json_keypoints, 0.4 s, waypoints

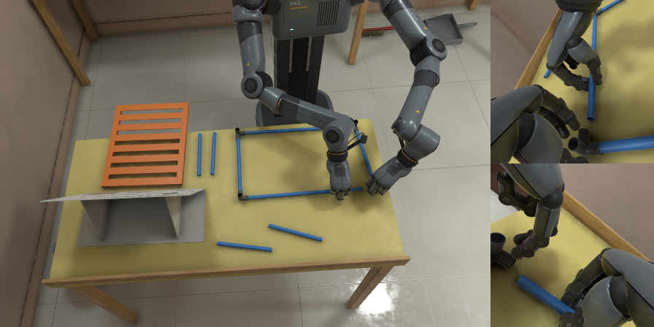R 684 14 796, 0 2 -100, 100 -4 -1, 7, tips 16 31 124, 24 54 124, 6 54 124, -13 40 59. L 691 134 819, 0 0 -100, -48 88 0, 34, tips 16 -22 123, 26 -73 125, 6 -72 124, -13 -40 67. Base. Camera 1275 -282 2051, -51 -1 -86, 9 99 -6
{"right": {"points": [684.9, 11.5, 916.1, 670.8, 14.4, 796.2, 698.0, 13.4, 796.0], "thumb": [15.6, 30.5, 123.6], "index": [24.1, 54.1, 124.5], "middle": [5.6, 54.5, 123.7], "ring": [-13.3, 40.4, 59.1]}, "left": {"points": [690.7, 134.1, 938.8, 677.7, 158.0, 818.9, 703.7, 110.3, 818.8], "thumb": [16.4, -21.6, 123.3], "index": [25.9, -72.7, 125.1], "middle": [5.6, -72.1, 124.4], "ring": [-13.1, -40.4, 66.5]}, "base": [0.0, 0.0, 0.000]}

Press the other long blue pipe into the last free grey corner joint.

{"right": {"points": [687.0, 9.9, 909.6, 675.9, 12.5, 789.8, 695.9, 11.7, 789.6], "thumb": [18.7, 51.4, 116.8], "index": [23.1, 44.2, 120.5], "middle": [5.6, 47.2, 120.0], "ring": [-13.3, 41.4, 57.8]}, "left": {"points": [693.0, 133.9, 936.0, 680.1, 157.1, 816.1, 705.4, 110.8, 816.0], "thumb": [16.4, -22.6, 123.3], "index": [25.9, -70.7, 124.1], "middle": [5.6, -71.1, 124.4], "ring": [-13.4, -40.8, 66.3]}, "base": [0.0, 0.0, 0.001]}
